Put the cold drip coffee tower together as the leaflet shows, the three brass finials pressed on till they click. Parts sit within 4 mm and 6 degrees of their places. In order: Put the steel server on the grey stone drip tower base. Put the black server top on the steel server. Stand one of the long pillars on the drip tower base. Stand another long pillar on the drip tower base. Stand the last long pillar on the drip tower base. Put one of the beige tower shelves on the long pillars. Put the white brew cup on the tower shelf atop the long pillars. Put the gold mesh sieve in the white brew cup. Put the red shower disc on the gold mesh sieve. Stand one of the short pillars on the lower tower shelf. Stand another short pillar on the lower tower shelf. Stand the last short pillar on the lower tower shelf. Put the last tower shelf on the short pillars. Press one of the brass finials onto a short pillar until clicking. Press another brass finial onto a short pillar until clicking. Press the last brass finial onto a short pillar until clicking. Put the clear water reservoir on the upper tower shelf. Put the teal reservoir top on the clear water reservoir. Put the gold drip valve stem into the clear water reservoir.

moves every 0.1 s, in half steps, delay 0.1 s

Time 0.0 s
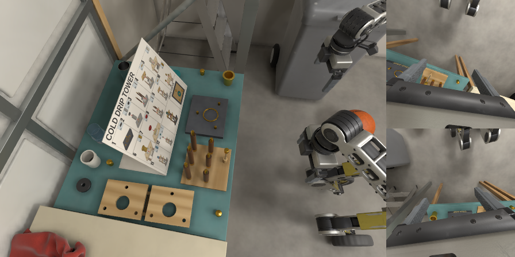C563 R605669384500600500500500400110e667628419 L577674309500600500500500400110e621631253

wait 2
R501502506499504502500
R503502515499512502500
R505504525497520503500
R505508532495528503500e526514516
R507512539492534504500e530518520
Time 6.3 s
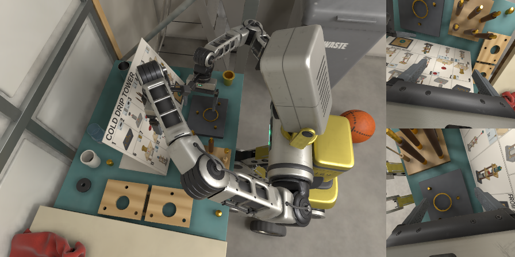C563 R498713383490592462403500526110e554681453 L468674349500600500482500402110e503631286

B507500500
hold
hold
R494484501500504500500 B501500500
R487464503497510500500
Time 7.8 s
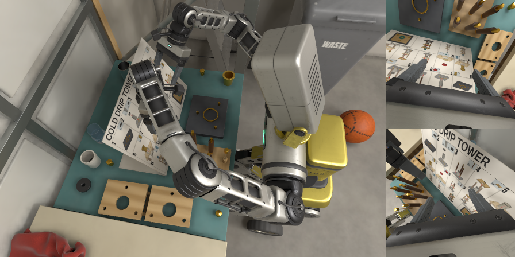C563 R466669390458579456429501570084e538668448 L465674349500600500482500402110e498631286

R416450540485520519500e485490487
R416448555486522517500
R420446566489524517500
R423446572492522516500
R428446575493522515500
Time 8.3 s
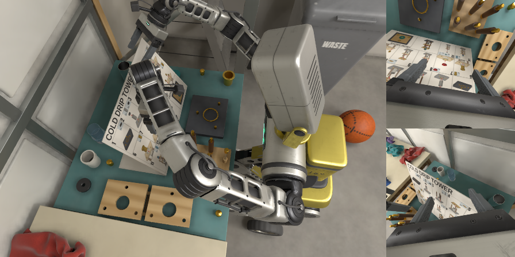C563 R443654404438566457444501583084e532664444 L465674349500600500482500402110e498631287

R430448580494522513500
R431448581496524515500
R433454582497524513500
R437472580497522510500
R442494577497520510500
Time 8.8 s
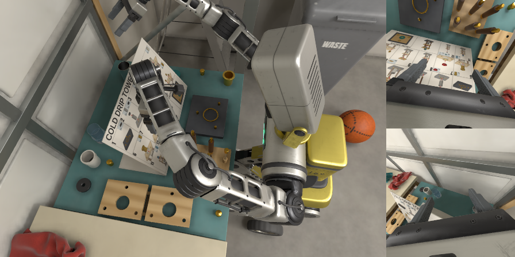C563 R425641425423556468462501593084e525654434 L465674349500600500482500402110e498631287

R447522571498520512500
R452548564500518510500
R458574554501516508500
R466590545499514507500
R474602538499510507500
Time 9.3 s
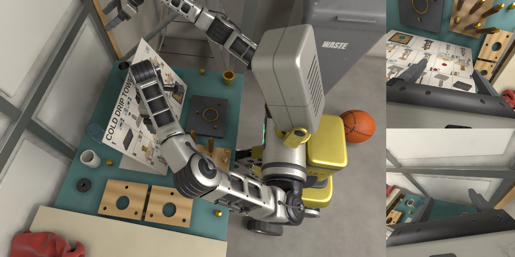C563 R412652441415549480478500597084e520655428 L465674349500600500482500402110e498631287

R480606528501508506500
R486608520500506503500
R491610514499506502500
R492610509497504503500
R494610508500502503500
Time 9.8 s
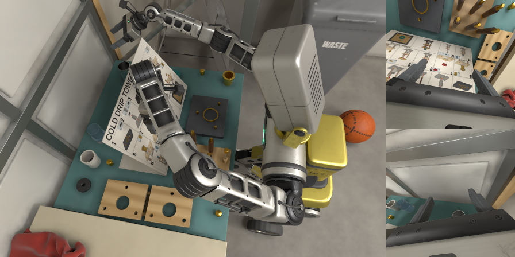C563 R408682448412546486485500599084e523674436 L465674349500600500482500402110e498631286

R496606507500502503500
R497600503
R499584502500502500500
R500564500
R500542500
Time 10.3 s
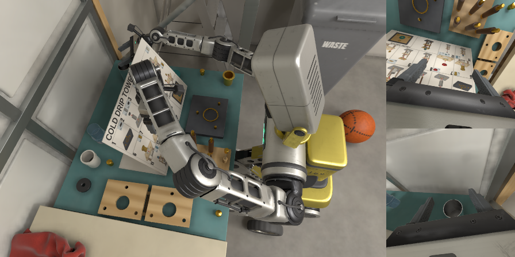C563 R407708449411544488486500599084e525689437 L465674349500600500482500402110e498631286

R500528500
R500518500
R500508500
R500502500
hold
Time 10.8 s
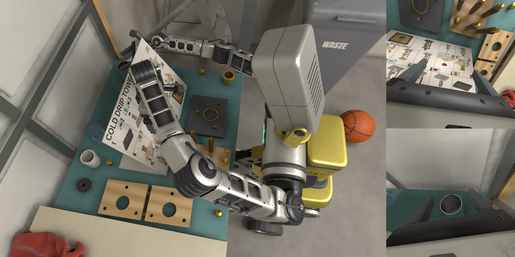C563 R407714449411544488486500599084e525692436 L465674349500600500482500402110e498631287

hold
R503514497
R505528494
R507546495
R505552497
R503546497
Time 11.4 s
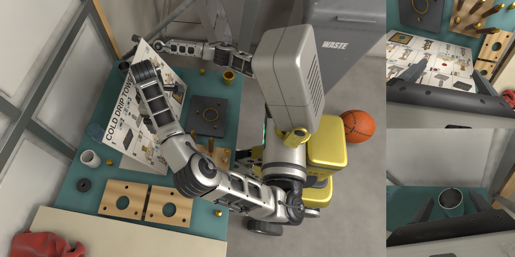C563 R408721448411544488486500599084e526695437 L465674349500600500482500402110e498631287

R500532500
R500516500
hold
hold
R500500500500500500460
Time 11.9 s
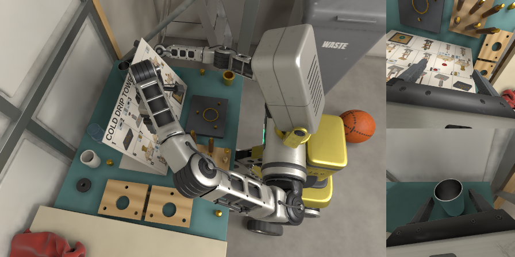C563 R408727448411544488486500599084e526698435 L465674349500600500482500402110e498631287

R500500500500500500460
R500500500500500500460
R500500500500500500460
R500500500500500500490
R500500500500500500490
R500500500500500500490
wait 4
R500488500
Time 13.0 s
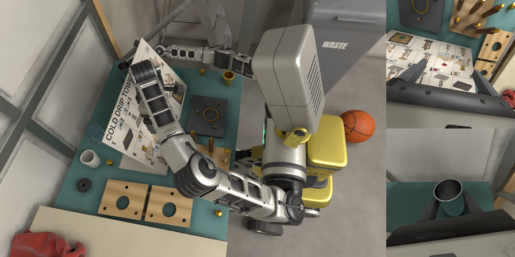C563 R408727448411544488486500599056e526698435 L465674349500600500482500402110e498631287

R500474500
R501460498500494500500
R504450498500488500500
R504428498500482500500
R508408496500476500500
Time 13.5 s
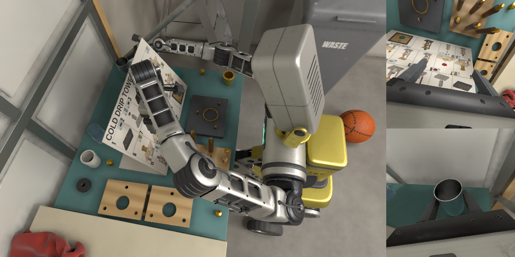C563 R409718447412545482480500598056e526695437 L465674349500600500482500402110e498631287

R511394493500476500500
R515392494500478500500
R519390495500480500500
R524392496499482502500
R528394497499486502500
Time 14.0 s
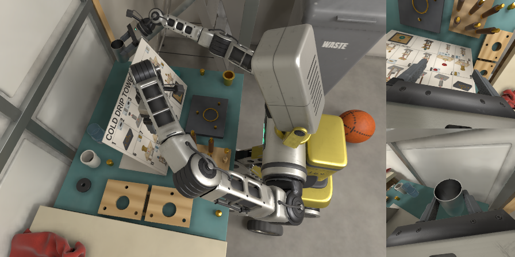C563 R413689446418544464460500592056e522680436 L465674349500600500482500402110e498631287

R531394497500490500500
R534394499500494500500
R538398498500496500500
R544402490500494500500
R549404481500490500500
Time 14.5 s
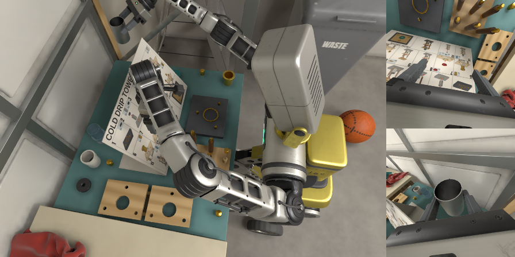C563 R422660445421544458453500588056e524665436 L465674349500600500482500402110e498631287

R555416467500484500500
R559432453499476502500
R559454440499470502500
R563472430500466500500
R561490423500464500500
